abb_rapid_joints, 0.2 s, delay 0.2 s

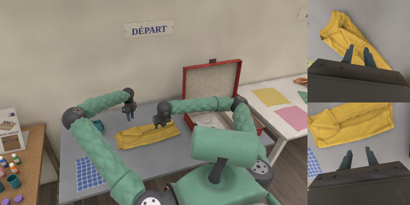R joints 87 34 -83 121 -105 95 86, 667 -18 191, 26 0 -97, 0 -100 0, 40. L joints 107 28 -120 84 -66 75 -97, 874 136 129, -12 -1 -99, 59 -80 -6, 31. Torso joints 622. Base. Camera -269 357 1192, 74 -26 -62, -32 -95 1
T_ROB_R: MoveAbsJ [86.9,33.8,-83.3,121.3,-105.4,94.5,86.0], vmax, fine, tool0;
T_ROB_R: g_MoveTo 40.5;
T_ROB_L: MoveAbsJ [107.2,28.2,-120.3,83.7,-66.1,74.6,-96.8], vmax, fine, tool0;
T_ROB_L: g_MoveTo 30.8;
Set_torso [621.6];
Set_base [0.0,0.0,0.0];

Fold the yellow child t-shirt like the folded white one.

T_ROB_L: MoveAbsJ [108.2,27.4,-124.3,87.9,-69.0,67.7,-75.6], vmax, fine, tool0;
